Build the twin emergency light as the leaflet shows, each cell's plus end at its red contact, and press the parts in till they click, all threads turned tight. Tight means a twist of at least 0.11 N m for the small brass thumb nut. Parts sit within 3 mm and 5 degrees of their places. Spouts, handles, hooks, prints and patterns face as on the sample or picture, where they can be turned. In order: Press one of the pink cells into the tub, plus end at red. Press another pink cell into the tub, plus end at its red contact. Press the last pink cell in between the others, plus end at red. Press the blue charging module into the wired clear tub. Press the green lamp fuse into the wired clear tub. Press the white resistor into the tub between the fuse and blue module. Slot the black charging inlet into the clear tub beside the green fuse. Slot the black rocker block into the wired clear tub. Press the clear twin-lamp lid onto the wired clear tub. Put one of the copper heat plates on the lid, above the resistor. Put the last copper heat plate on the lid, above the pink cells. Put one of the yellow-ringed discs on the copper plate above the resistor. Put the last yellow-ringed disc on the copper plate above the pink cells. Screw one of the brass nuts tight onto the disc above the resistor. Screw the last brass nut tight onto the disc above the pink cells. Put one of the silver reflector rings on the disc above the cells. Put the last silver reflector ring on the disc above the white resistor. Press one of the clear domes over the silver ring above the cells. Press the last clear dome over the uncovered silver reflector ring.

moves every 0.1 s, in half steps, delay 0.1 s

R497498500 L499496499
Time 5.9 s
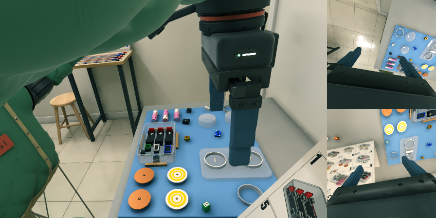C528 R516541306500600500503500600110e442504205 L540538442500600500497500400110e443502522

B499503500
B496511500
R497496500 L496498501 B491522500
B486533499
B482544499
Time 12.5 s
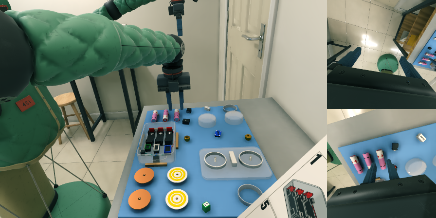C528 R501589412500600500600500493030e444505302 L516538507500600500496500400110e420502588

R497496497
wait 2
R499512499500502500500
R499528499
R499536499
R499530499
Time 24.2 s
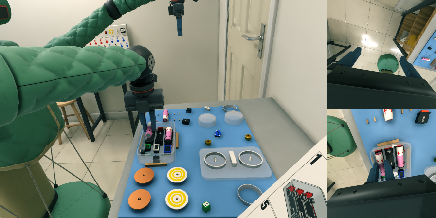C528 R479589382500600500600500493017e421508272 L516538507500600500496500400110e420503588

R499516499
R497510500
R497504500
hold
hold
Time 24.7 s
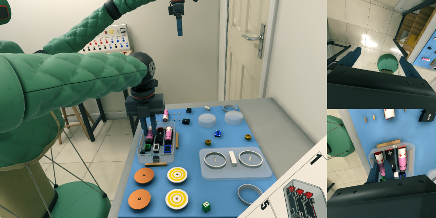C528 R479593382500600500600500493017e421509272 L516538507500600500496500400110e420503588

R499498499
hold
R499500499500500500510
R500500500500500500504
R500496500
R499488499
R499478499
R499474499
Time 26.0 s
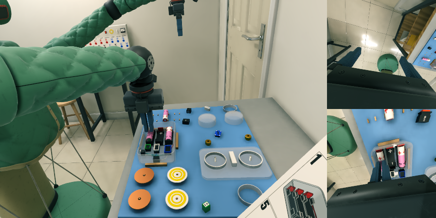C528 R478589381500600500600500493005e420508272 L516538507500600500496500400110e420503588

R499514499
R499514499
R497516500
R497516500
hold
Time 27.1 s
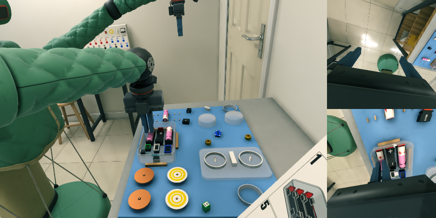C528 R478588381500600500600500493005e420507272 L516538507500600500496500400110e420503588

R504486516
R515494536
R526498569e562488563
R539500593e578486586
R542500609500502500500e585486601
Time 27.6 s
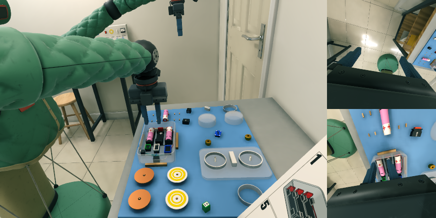C528 R483587394500600500600500493030e430504283 L516538507500600500496500400110e420502588

R542502606e581496600
R532500583e562502579
R520500553e541506552
R509502524
R501504504
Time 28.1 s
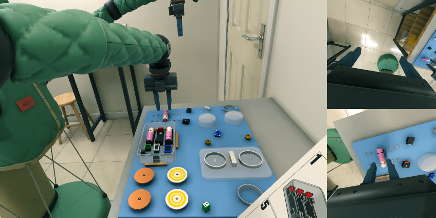C528 R491588412499600500600501492030e441502299 L516538507500600500496500400110e420502588

R497504497
R499500499
hold
hold
R499512501
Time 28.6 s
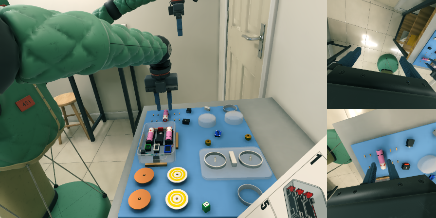C528 R491589413499600500600501492030e442503300 L516538507500600500496500400110e420502588

R499526501
R499534501501498499500
R500528500
R499518499
R497508497500500500470
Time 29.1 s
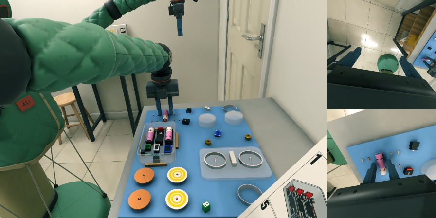C528 R491595413500600500600500493030e444506300 L516538507500600500496500400110e420502588

hold
hold
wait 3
R499478499500502500500
R497458497500508500500e496482507
R496442490500536500500
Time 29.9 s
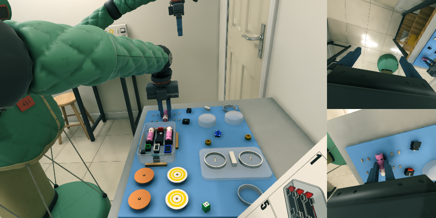C528 R491594413500600500600500492017e443504300 L516538507500600500496500400110e420502588

R495442480499570499500
R492460466500600500500e475464491
R490482457500614500500e472466488
R490496452500620500500e472470485
R491498453500618500500e475474488
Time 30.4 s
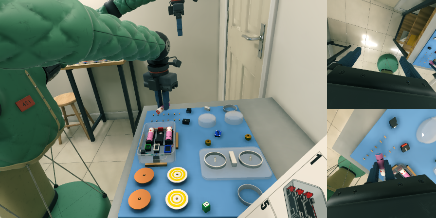C528 R490585406500600500568500427017e435494296 L516538507500600500496500400110e420502588

R491498453500620500500e473472489
R490496452499622499500e472470491
R489496453499620499500e472470494
R489498453500622500500e473468495
R490500452500620500500e475468499
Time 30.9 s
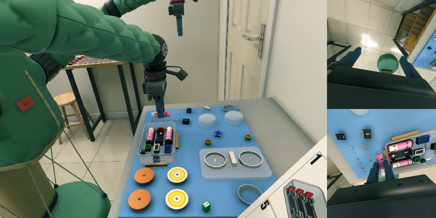C528 R488585394500600500468500405017e425485292 L516538507500600500496500400110e420503588

R491500453500620500500e474468502
R490502454500622500500e474466505
R490500457500616500500e479472504
R492498466500600500500e492506486
R494498476500576500500e508546465
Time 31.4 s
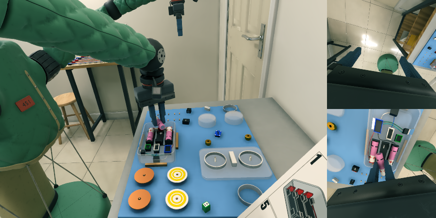C528 R486586383500600500402500480017e417477290 L516538507500600500496500400110e420502588

R496500487500544500500e515548472
R499498493500518500500
hold
hold
hold
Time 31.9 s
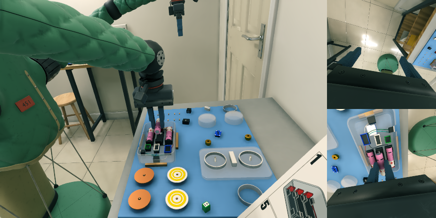C528 R486586381500600500400500507017e417482286 L516538507500600500496500400110e420503588

hold
hold
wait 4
R499506496e516522496
R499514493501502501500e520534489
R499524493e524542488
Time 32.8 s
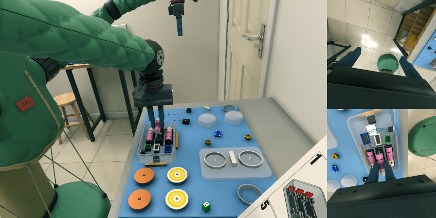C528 R486587381500600500400500507017e418485284 L516538507500600500496500400110e420502588

R499524496e523538492
R497524500e523534498
R497516500e517520503
R497512500
R497510500
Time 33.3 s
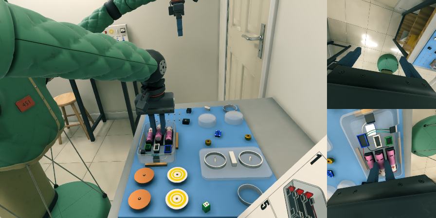C528 R486592380499600500400499507017e420490283 L516538507500600500496500400110e420503588

R499510499
R499514499
R499516499
R497518497
hold
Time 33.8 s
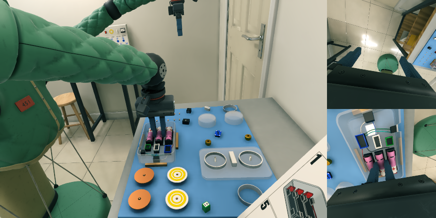C528 R486595380499600500400499507017e421491283 L516538507500600500496500400110e420503588

hold
R497502497
R497498500500500500510
R497496500500500500503
hold
R497490497
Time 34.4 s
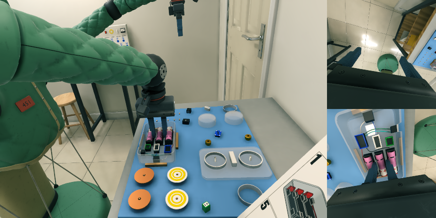C528 R486595380499600500400499507025e421491283 L516538507500600500496500400110e420503588

R497484497
R499478499
R497478500
R499484499
hold
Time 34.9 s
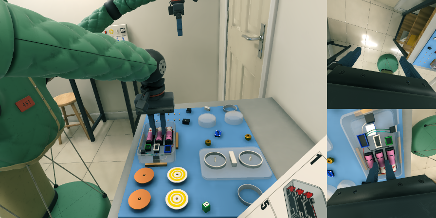C528 R486591381500600500400500507020e419490282 L516538507500600500496500400110e420503588

hold
hold
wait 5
R497480500
R499464499500498500520
R509462497500488500500
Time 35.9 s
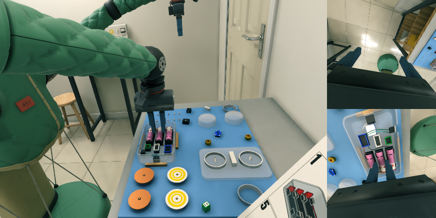C528 R486587380499600500400499507020e418489282 L516538507500600500496500400110e420503588

R527476496500472500500
R562488496500446500500e539524518
R596496494500424500500e556536527
R620502493501412499500e568548534
R628508492501412499500
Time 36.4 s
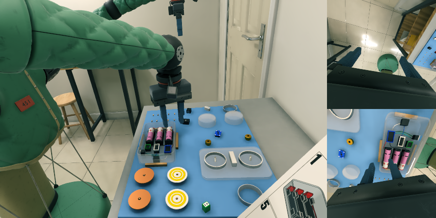C528 R501584380499600500406499465040e424492284 L516538507500600500496500400110e420502588

R628510492500410497500
R620510493500412497500
R595508495500424497500
R562506496500444497500e543536534
R530506497500468497500e526524522
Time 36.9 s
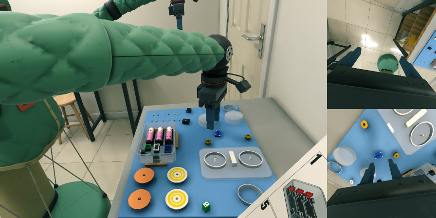C528 R531587379499600500456500410040e440506294 L516538507500600500496500400110e420502588

R509506497e517514515
R497502497500498500500
hold
R499498499
hold
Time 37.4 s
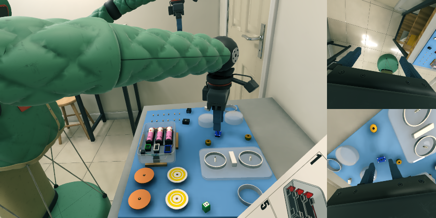C528 R532589379500600500461500408040e440506295 L516538507500600500496500400110e420502588

hold
hold
R497514497
R497530497
R499538499
R499530499
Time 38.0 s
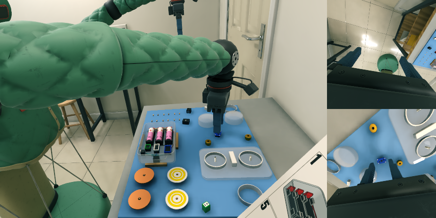C528 R532593379500600500461500408040e441509295 L516538507500600500496500400110e420502588

R497518500
R496508498501502499460
hold
hold
hold
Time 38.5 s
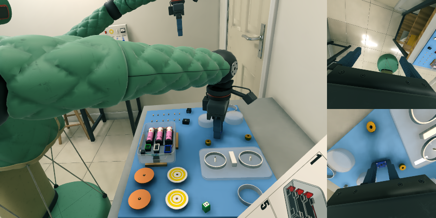C528 R532597379500600500460500408027e442510294 L516538507500600500496500400110e420502588

hold
hold
R492478497500498500500
R480456491500494500500
R451440480500486500500
R419444467500480500500e453480453
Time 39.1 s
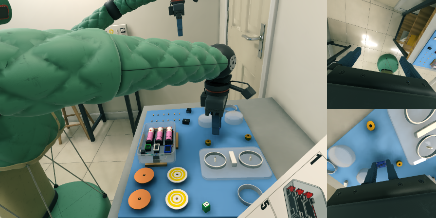C528 R528590377500600500465500406027e438507291 L516538507500600500496500400110e420502588

R392460459500476500500e437484436
R381482453500476500500
R378500453500476503500
R384504453500476503500
R409506465500478503500e450516451
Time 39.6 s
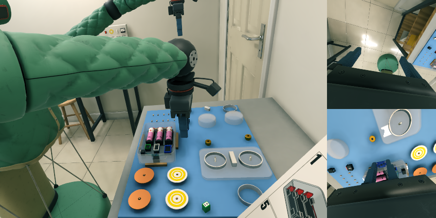C528 R500586366500600500485500401027e419506271 L516538507500600500496500400110e420503588

R437504477500482500500
R468502489
hold
hold
hold
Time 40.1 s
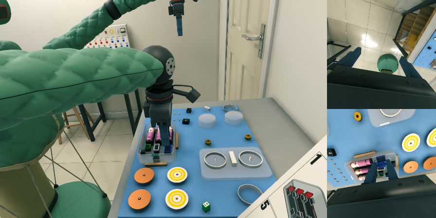C528 R492586363500600500493500400027e413508266 L516538507500600500496500400110e420503588

hold
hold
hold
R499498501
hold
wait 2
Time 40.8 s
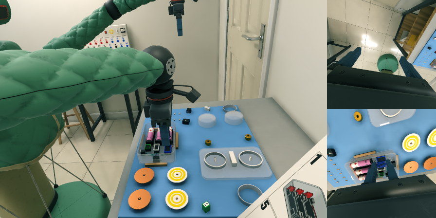C528 R492587363500600500493500400027e413508266 L516538507500600500496500400110e420503588

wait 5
R500506500
R501514499
R500520500
R499522499
R497518500
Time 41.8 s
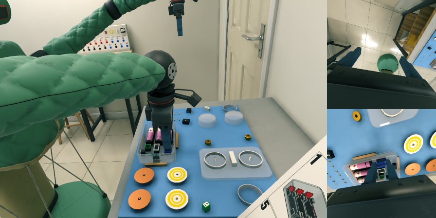C528 R493591363500600500493500400027e414509267 L516538507500600500496500400110e420503588

R499514499
R497506500
R497504500
hold
hold
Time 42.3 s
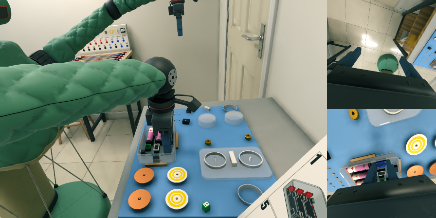C528 R492593363500600500493500400027e415510266 L516538507500600500496500400110e420503588

hold
R499498499500500500510
R499498499500500500505
hold
hold
R497496500
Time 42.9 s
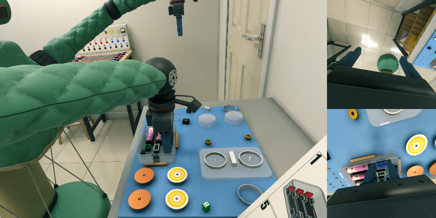C528 R492593363500600500493500400032e415510266 L516538507500600500496500400110e420503588

R497492500
R499488499
R500488500
R499490501
R497492500
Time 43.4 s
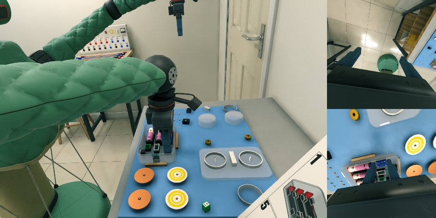C528 R493592363500600500493500400032e414510266 L516538507500600500496500400110e420503588

hold
R499496499500500500482
R497498500
hold
hold
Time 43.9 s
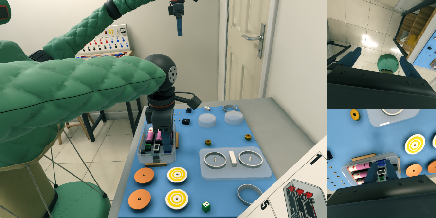C528 R492591363500600500493500400014e414510266 L516538507500600500496500400110e420503588

hold
R497502500
R497506500
R499508499
R499506499
R499512499e514504509
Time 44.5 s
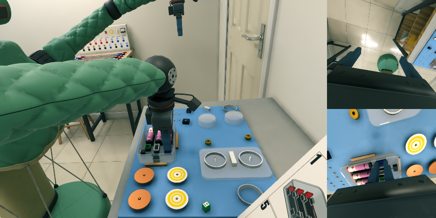C528 R492592363500600500493500400014e415510266 L516537507500600500496500400110e420503588

R499518499e514504509
R499520499
hold
hold
R499522499
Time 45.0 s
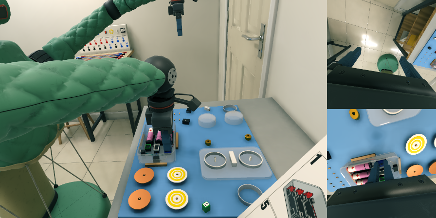C528 R492592363500600500493500400014e415510267 L516538507500600500496500400110e420503588

R497526497
hold
hold
R499506499
R499484499
R499464499
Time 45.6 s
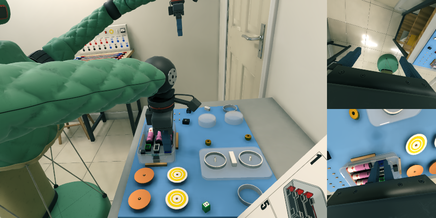C528 R492592363500600500493500400014e415510267 L516538507500600500496500400110e420503588

R497448497500496500511
R499460487500474500500e497494500
R506482469500450500500e496508493
R518498444500426500500e491528481
R527500427500412500500e487536474
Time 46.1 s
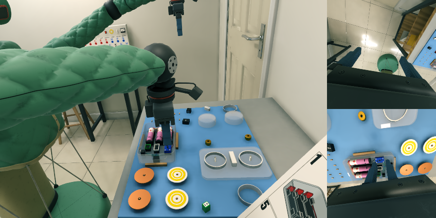C528 R494585359500600500516500401025e411510264 L516537507500600500496500400110e420503588

R529500417500404500500e484538474
R528498416500404500500e484534477
R528500416500404500500e485534478
R529502414500404500500e488532481
R531504416500404500500e491530484
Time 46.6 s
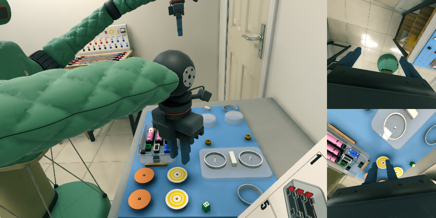C528 R501586340499600500579500439025e406517258 L516537507500600500496500400110e420503588

R529504417499402499500e495530489
R530504419499400499500e496526490
R526504429500410500500e500522494
R520502443500420500500e503516497
R509502466500444500500e506512500
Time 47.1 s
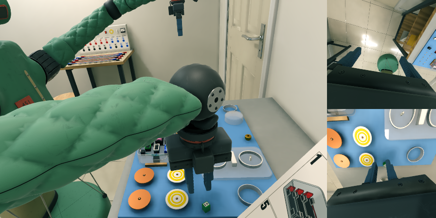C528 R510588318499600500597501525025e401524253 L516537507500600500496500400110e420503588

R503502486499470499500
R500504497
hold
R499498501500500500500
hold
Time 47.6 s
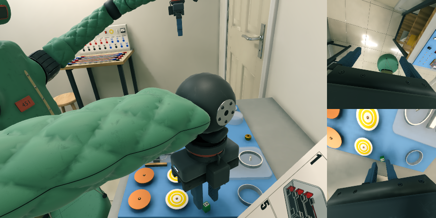C528 R511589315500600500590500543025e400525252 L516537507500600500496500400110e420503588

hold
hold
hold
R498496504
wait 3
R500502503500496500500
R500506506500494500500
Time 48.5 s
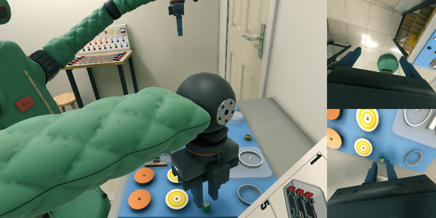C528 R511589315500600500590500544025e401525252 L516537507500600500496500400110e420503588

R500510508500492500500
R498512507500492500500
R498516504
R499522501
R499518501
